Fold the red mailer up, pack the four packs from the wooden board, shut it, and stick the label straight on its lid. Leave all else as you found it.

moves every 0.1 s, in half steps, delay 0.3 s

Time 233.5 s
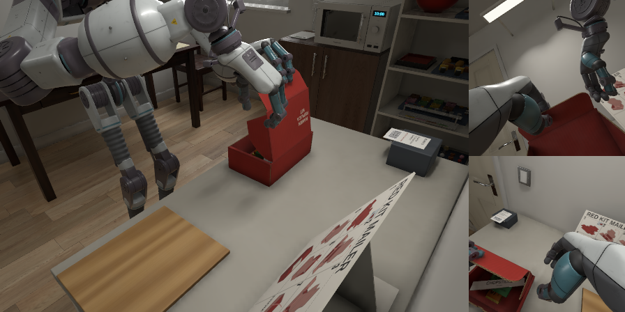C533 R510582421502594534578520440051t521522653i530593654m506593655e377556422 L528578460558555440457583535000t522449652i530433655m506432655e494619607

L501550498479492468500e458522505
L501548496480492470500e478512497
L504536495487494481500e489506494
hold
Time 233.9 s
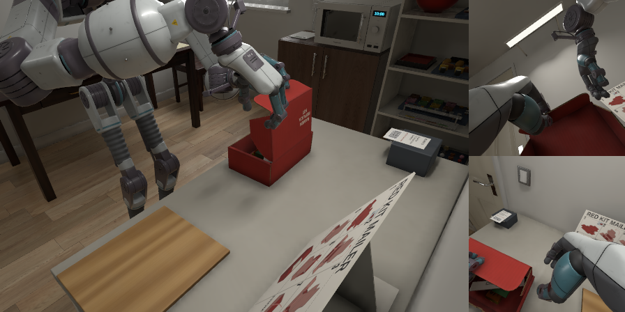C533 R510582420502594534578520440051t521522653i530593654m506593655e377556422 L527585461571530436476595519000t521450652i528433655m505432654e481628611

hold
L503510497t504466484i500525489m501511495
hold
hold
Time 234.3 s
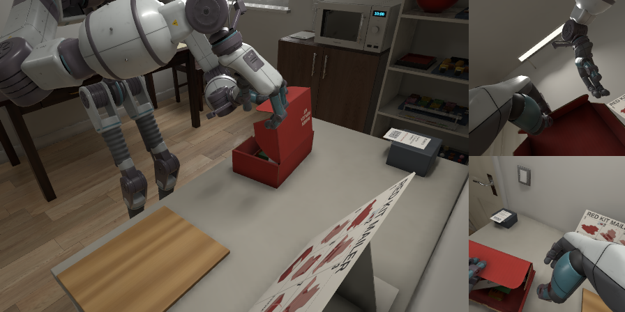C533 R510582420502594534578520440051t521522653i530593654m506593655e377556422 L527589460576512436491599508000t522451652i528433655m505432654e478629611

R521496519499498497500
R541490541497494497500e534494507
R551490557497492497500e543494510
R547496555497494497500e540498513
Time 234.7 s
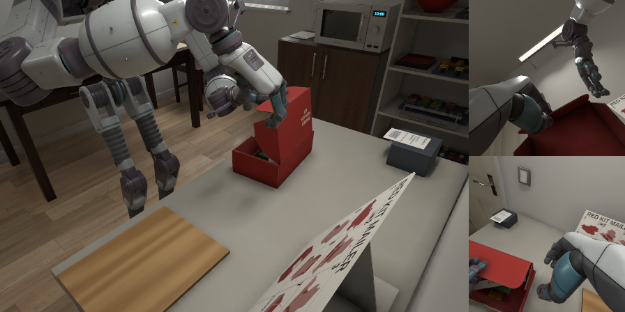C533 R510582421502594534578520440051t521522653i530593654m506593655e377556422 L527589461576512436491599508000t522451653i531434655m506432654e478629611

R535512547497494497500e525510512
R519526538497496495500e510516509
R506540527499496497500
R501536521499496497500 Lt502473489i498519492m501508497
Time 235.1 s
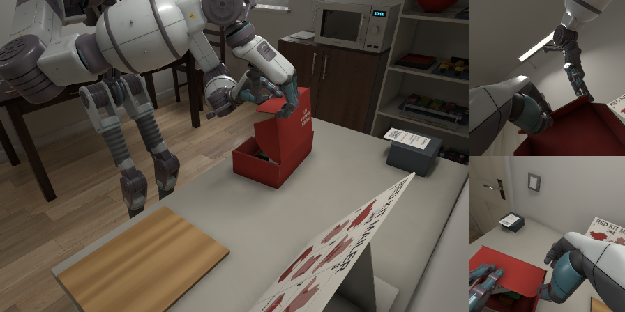C533 R519580430503595532581517443051t521522653i530593654m506593655e384556424 L527589460576512436491599508000t523451653i531434655m506433654e478629611

R501524511 Lt501491497i499506498m500503499
Lt500500499i500499500m500499500
Lt500500499
Rm500499500 Li501499500m500499500
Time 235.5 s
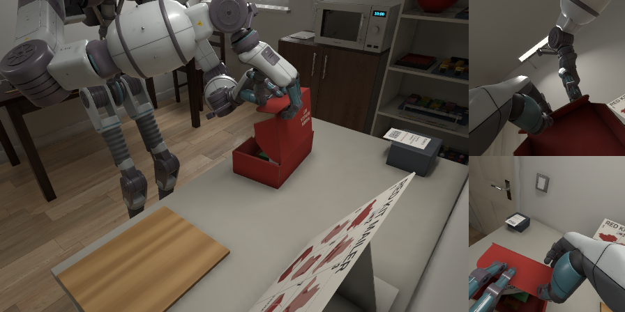C533 R521586437504595530583514446051t521522653i530593654m506593655e385559426 L527589460576512436491599508000t522452653i530434655m506433654e478629611

Lt500499500i501499500m500499500
Lt500501500i500497500m500497500
Lt500506500i500491500m500492500
Rt500501501 Lt500511500i500485500m500488500
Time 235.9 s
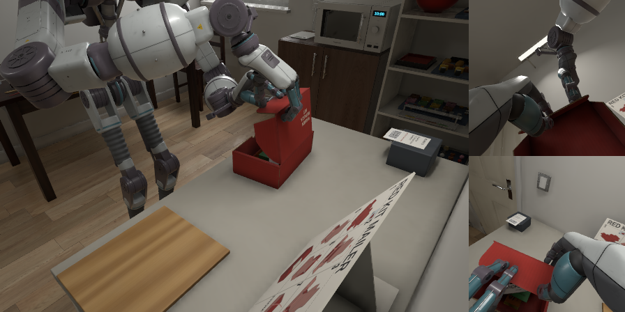C533 R521587437504595530583514446051t521522653i530593654m506594655e385560426 L527590460576513436490599508003t522454653i531432655m506431654e478629611

Lt499511500i499487498m500488500
Lt499507500i499494499m500494500
hold
Rt501502500 Li500502500m500501500
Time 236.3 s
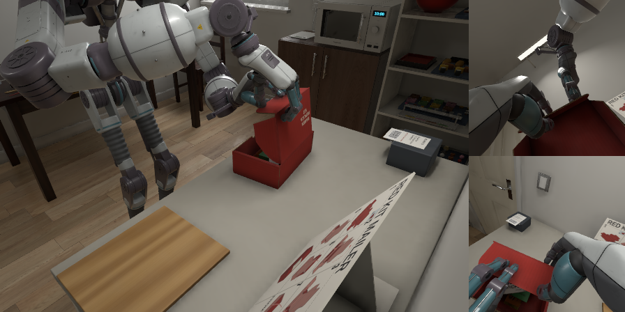C533 R521587437504595530583514446052t521521653i530593654m506593655e385560426 L527590460576514437490599509015t522459653i531423655m506424654e478629611

hold
Rt501503499 L496500505i500501500
L476496530503500505500
L460492558505502510500
L481492572510506520500e488504574
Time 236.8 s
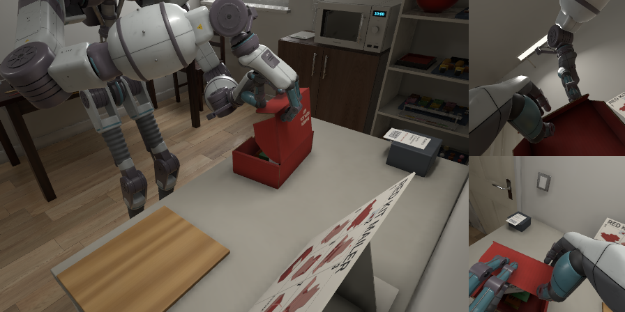C533 R521587437503595530583514446052t521522654i530593654m506593655e385560426 L527590460576514437490599509028t521466653i530418654m506418654e478629611

L518494569515508530500e516488573
Rt500503500 L547496564519508533500e542470571
L552500559520508536500e561454570
R502504501496500501500 L555500558520508536500e576438571
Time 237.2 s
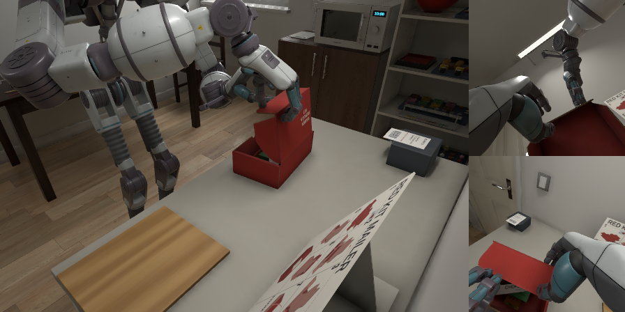C533 R521587437504595530583514446051t522522653i530593654m506594655e385560426 L522589470574522436482598513028t521466653i530418654m506418654e474631621

R499504504492500499500 L553502557520510536500e582426571
R490508511487498496500t499502499 L555504556520510536500e585416570
R482514515482498490500 L560508549520508536500e585408561
R477516518480500485500m499499499 L569512529520508536500e584408538
